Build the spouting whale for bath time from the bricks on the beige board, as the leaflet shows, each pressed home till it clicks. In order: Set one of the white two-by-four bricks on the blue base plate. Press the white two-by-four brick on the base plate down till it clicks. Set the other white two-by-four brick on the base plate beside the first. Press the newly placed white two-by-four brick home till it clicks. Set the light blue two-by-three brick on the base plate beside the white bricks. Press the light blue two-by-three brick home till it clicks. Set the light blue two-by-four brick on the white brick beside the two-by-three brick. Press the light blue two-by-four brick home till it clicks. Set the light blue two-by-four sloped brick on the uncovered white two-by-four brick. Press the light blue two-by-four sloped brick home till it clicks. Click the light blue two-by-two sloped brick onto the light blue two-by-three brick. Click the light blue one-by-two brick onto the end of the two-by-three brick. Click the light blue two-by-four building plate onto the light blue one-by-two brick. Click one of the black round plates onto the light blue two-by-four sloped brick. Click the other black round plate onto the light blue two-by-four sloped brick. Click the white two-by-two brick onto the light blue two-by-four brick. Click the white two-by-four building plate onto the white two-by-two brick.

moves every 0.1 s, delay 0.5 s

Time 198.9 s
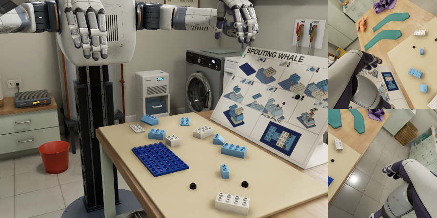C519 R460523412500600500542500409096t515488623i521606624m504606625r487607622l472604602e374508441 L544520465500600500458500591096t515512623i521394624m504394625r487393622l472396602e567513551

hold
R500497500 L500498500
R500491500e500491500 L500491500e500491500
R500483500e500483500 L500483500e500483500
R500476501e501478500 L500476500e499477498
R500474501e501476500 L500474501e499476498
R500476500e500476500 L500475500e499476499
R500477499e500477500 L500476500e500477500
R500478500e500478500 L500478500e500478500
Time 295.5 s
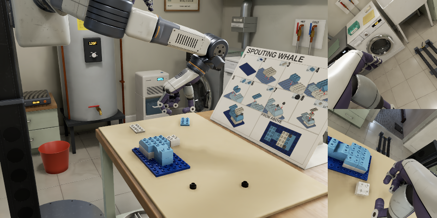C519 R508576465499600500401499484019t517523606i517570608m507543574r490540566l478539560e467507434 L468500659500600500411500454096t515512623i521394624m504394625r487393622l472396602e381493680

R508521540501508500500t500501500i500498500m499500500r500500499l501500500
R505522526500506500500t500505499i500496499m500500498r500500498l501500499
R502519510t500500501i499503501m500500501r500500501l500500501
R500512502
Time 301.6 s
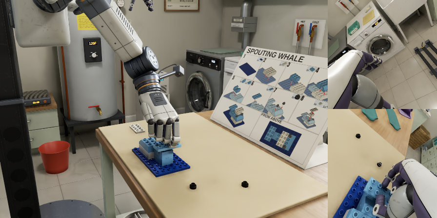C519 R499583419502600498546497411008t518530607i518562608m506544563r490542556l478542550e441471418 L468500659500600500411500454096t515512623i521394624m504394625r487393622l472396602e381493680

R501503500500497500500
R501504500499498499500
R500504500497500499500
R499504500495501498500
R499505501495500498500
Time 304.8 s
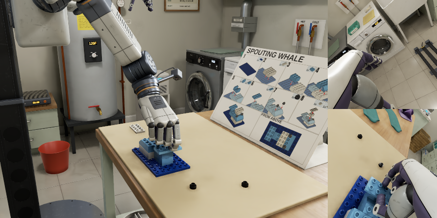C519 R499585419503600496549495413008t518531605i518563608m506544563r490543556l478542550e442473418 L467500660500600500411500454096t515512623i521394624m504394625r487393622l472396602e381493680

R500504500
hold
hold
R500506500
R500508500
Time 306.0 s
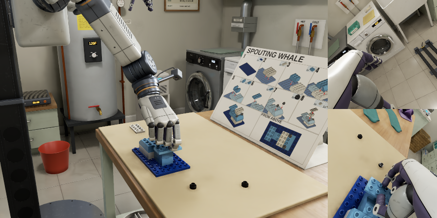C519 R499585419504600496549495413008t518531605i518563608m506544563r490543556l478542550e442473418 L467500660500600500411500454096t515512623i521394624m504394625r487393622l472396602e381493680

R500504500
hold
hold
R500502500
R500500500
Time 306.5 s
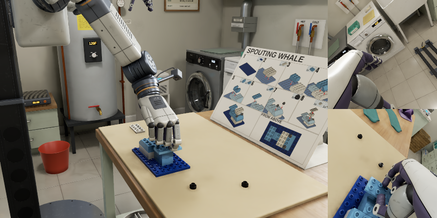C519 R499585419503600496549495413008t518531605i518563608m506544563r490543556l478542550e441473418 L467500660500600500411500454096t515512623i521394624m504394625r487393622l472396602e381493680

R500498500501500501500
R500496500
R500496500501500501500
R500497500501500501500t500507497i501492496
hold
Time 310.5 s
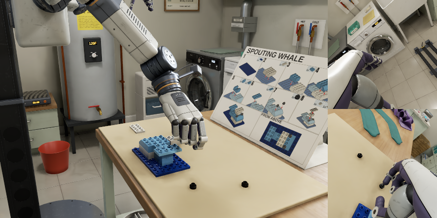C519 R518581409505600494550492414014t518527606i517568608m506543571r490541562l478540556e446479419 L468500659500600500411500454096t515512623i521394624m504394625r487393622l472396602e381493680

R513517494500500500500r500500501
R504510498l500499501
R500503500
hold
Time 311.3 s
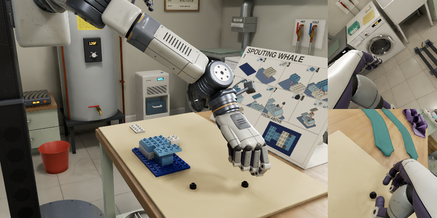C519 R544589397502600497551497414014t518527606i517568608m506543574r490540566l479539559e459497425 L468500659500600500411500454096t515512623i521394624m504394625r487393622l472396602e381493680

R499515499
R500514500
R500511500499500499500
R500507500
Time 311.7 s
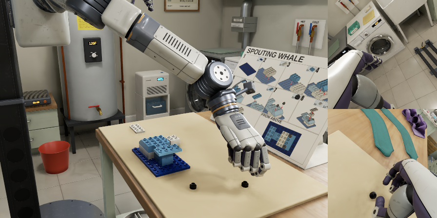C519 R543590397502600497551496414014t518527606i517568608m506543574r490540566l478539560e460499426 L468500659500600500411500454096t515512623i521394624m504394625r487393622l472396602e381493680

R500505500500500500500
hold
hold
hold
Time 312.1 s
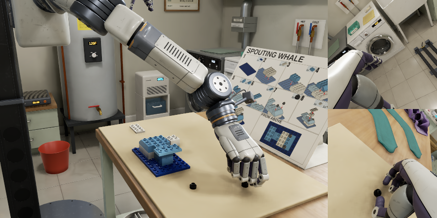C519 R543597397502600497551496414014t518527606i517568608m506543574r490540566l478539560e461502428 L468500659500600500411500454096t515512623i521394624m504394625r487393622l472396602e381493680

Rt500505500i501494499
hold
Ri501495500
Ri500495500
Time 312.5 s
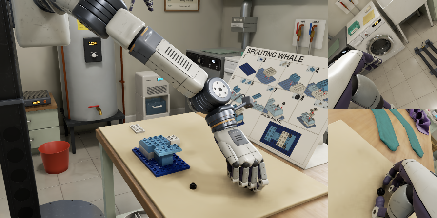C519 R543598397502600497551496414014t518527606i517568608m506543574r490540566l478539560e462503428 L468500659500600500411500454096t515512623i521394624m504394625r487393622l472396602e381493680

Rt500501500i500495500
Rt500502500i501495500
Rt500503500i500499500
Rt500501499i500498499
Rt500502498i500496497m500500498r500500498l501501498
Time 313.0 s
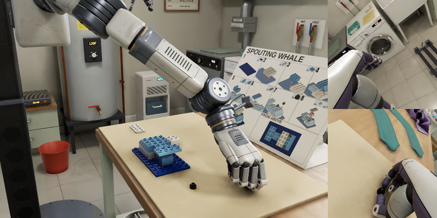C519 R543598397502600497551496414006t518532606i518562608m506543574r490540566l478539560e461503428 L468500659500600500411500454096t515512623i521394624m504394625r487393622l472396602e381493680

Ri501496498m500500497r500500497
Rt501504499i501495498m500500497r500500497l501500497
Rm500500497r500500497l500500498
Rt501505498i501494497m500500497r500500497l500500498
Ri501493497m500500497r500500497l500500498
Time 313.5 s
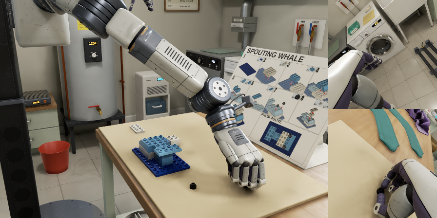C519 R543598397502600497551496414003t517533606i518558608m506543574r490540565l479539559e461503428 L468500659500600500411500454096t515512623i521394624m504394625r487393622l472396602e381493680

R500497500
R499489501500501500500m500500497r500501497l501501498
R493479504500503500500
R483472511500507500500t500506497m500500497r500501498l500501498
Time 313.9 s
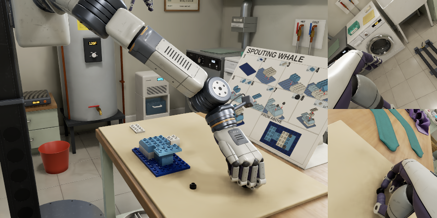C519 R543597397502600497551496414003t518533606i518559608m507543569r490540561l479539556e461503428 L468500659500600500411500454096t515512623i521394624m504394625r487393622l472396602e381493680

R473472517500511500500
R464477522500514500500m500501498r499501498l500501498
R460484525500516501500
R458489527500517501500
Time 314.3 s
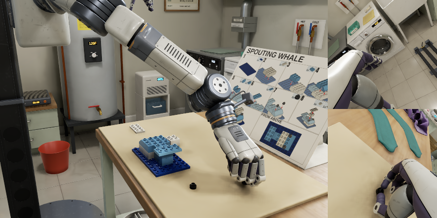C519 R542593397502600496549496413003t518533607i518558608m507543566r490541558l479540553e460499426 L468500659500600500411500454096t515512623i521394624m504394625r487393622l472396602e381493680

R458493527501517501500
R457496527501518501500
R456497527500518501500e493494497
R455498528500518501500e493496497
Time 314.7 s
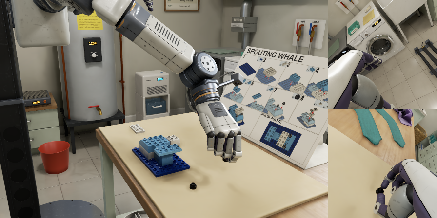C519 R528583406502600496532495405003t518533607i518558608m507544564r490542556l479541551e453487421 L468500659500600500411500454096t515512623i521394624m504394625r487393622l472396602e381493680

R456499527501518501500
R457502527501518501500
R458504526500517501500
R463506523500515501500
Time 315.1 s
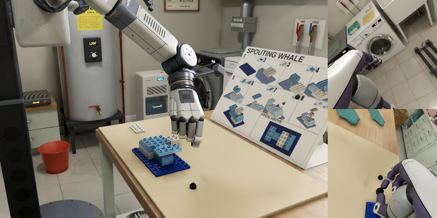C519 R510580418501600495507495400003t518533607i518558608m507544563r490542556l479542551e449482419 L468500659500600500411500454096t515512623i521394624m504394625r487393622l472396602e381493680

R472508518501511501500
R483510511501507501500
R492508505500504501500
hold
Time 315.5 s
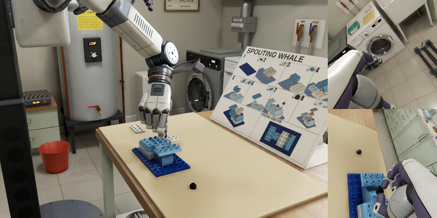C519 R492580430500600495481496402003t518533607i518558608m507544563r490542556l479542551e447481419 L468500659500600500411500454096t515512623i521394624m504394625r487393622l472396602e381493680

R499501500
hold
hold
R499502500
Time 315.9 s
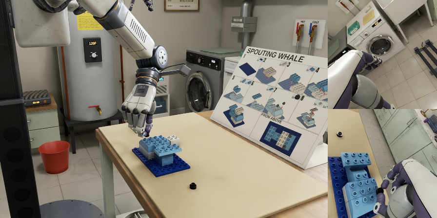C519 R484584435499600496470496405003t518533607i518558608m507544563r490542556l479542551e449482419 L468500659500600500411500454096t515512623i521394624m504394625r487393622l472396602e381493680

R499504500
R499504500
R500504500
R500504500
R500505500
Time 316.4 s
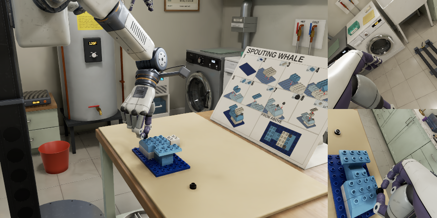C519 R483584435498600496470496405003t518533607i518558608m507544563r490542556l479542551e449483419 L468500659500600500411500454096t515512623i521394624m504394625r487393622l472396602e381493680

R500507500
R500506500
R500505500
hold
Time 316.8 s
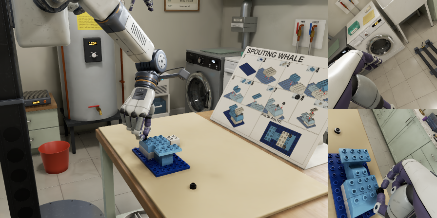C519 R483585435499600496469496405003t518533606i518559609m507544563r490542556l479542551e449483420 L468500659500600500411500454096t515512623i521394624m504394625r487393622l472396602e381493680

R500505500
hold
R500504500
R500503500
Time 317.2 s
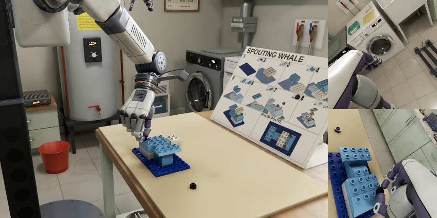C519 R483586435499600495469495405003t518533606i518558608m507544563r490542556l479542551e450484420 L467500660500600500411500454096t515512623i521394624m504394625r487393622l472396602e381493680

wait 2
R500502500t500504498i501495498r500501500
R500501500t500501499i500498499
R500500500t500499500i500501500r500499500
R501498499t500496502i500503500r500499500
R504492495501502500500t500494501i499506500
R510487488500504500500t500495500i499508500m500499505r500500503l500500503
R519487476500508499500m500499507r500499504l500499503
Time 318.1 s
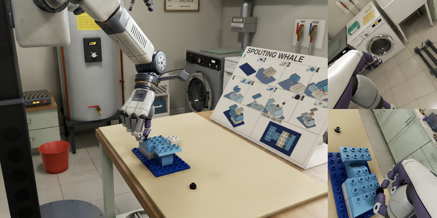C519 R483586435499600496469495405003t518533606i518558608m507544563r490543556l479542551e450484420 L468500659500600500411500454096t515512623i521394624m504394625r487393622l472396602e381493680

R528491464500512500500m500499507r500499507l501498506
R533495458500514500500t499500500m500500505l501498504
R535499457500515500500m500500504r500500504l500500503
R534502457500515500500r500500502l500500502
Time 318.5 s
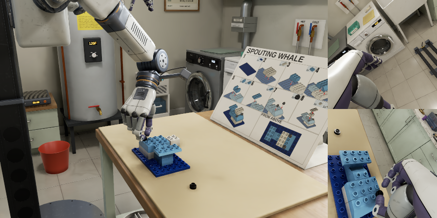C519 R485583433498600496467496406012t518528607i518564608m507544565r490541557l478541552e448482419 L468500659500600500411500454096t515512623i521394624m504394625r487393622l472396602e381493680

R533505457500514500500r500500502
R532509460500513499500
R528513465500512499500l500500501
R519516476499508499500
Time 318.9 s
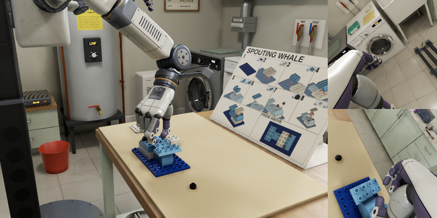C519 R498581416498600497449496414013t517527607i517567608m507543573r490540564l479539557e450484420 L468500659500600500411500454096t515512623i521394624m504394625r487393622l472396602e381493680

R509517488499504500500
R503511496
R500503499
hold
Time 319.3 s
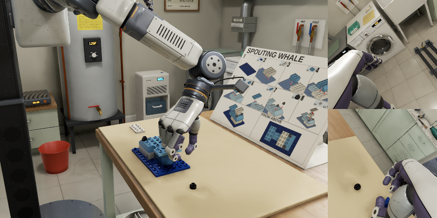C519 R512585398497600499432497427013t517527607i517567608m507543574r490540566l478539559e458495425 L468500659500600500411500454096t515512623i521394624m504394625r487393622l472396602e381493680

hold
R500505499499500499500
R500510499
R499514499499500500500e505505505
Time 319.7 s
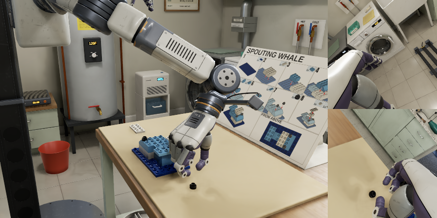C519 R513589396497600498430497428013t517527607i517567608m507543574r490540566l478539560e462501428 L468500659500600500411500454096t515512623i521394624m504394625r487393622l472396602e381493680

R499515499
R501513500
R500511500
R500508500
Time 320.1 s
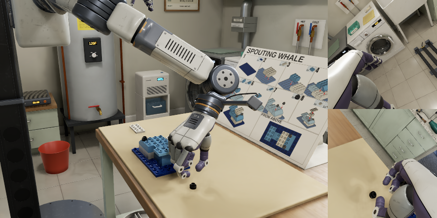C519 R513591396498600497430497428013t517527607i517567608m507543574r490540566l478539560e462502428 L468500659500600500411500454096t515512623i521394624m504394625r487393622l472396602e381493680

R500505500
hold
hold
hold
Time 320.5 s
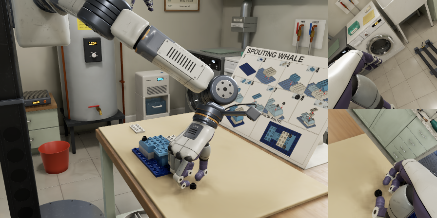C519 R513596396498600497430496428013t517527607i517567608m507543574r490540566l478539560e464505430 L468500659500600500411500454096t515512623i521394624m504394625r487393622l472396602e381493680

Rt501505500i501495500
hold
Ri500495500
Ri500495500
Ri501495500
Rt500502499i501495500
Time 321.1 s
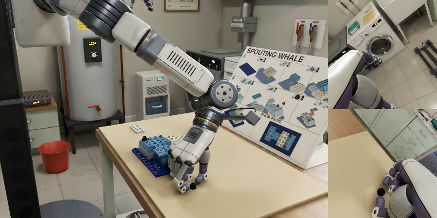C519 R513598396498600497430496428013t517527607i517567608m507543574r490540566l478539560e464506431 L468500659500600500411500454096t515512623i521394624m504394625r487393622l472396602e381493680

Rt500503500i500499500
R500501500t500501499i500498499
Rt500502498i500496498m500500498r500500498l501500498
Rm500500497r500500497
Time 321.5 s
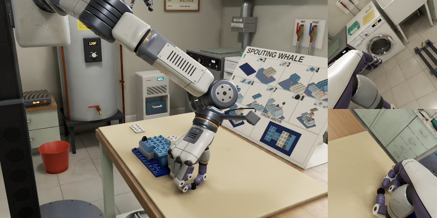C519 R513598396498600497430496428005t518532607i518560608m507543574r490540566l478539560e464506431 L468500659500600500411500454096t515512623i521394624m504394625r487393622l472396602e381493680

Rt500504498i501495498m500500497r500500497l501500497
Rm500500497r500500497
Rm500500497l500500498
Rr500501498l500501498
R500496500
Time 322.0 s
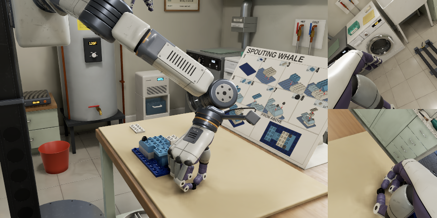C519 R513598395498600497430496428003t518533606i518559608m507543572r490540564l479539558e464505431 L468500659500600500411500454096t515512623i521394624m504394625r487393622l472396602e381493680

R499489501500501500500
R498478505500505500500m500501499r500501499l500500499
R494468513500510500500t500504498i501494497m500501498r500501498
R490467524500516500500
